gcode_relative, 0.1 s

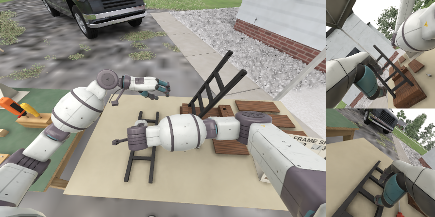R 489 145 832, 1 0 -100, 99 11 1, 42, tips 21 26 154, 30 89 155, 6 89 154. L 618 43 1044, 30 -52 -80, 1 84 -54, 44, tips 21 -26 153, 30 -90 154, 6 -90 154. Base. Head 4 50. Camera 174 5 1473, 64 4 -77, 6 -100 0

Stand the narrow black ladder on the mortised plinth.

T1 G91 G1 X-0.1 Y0.9 Z-14.0 A0.0 B0.0 C0.0 S42.4
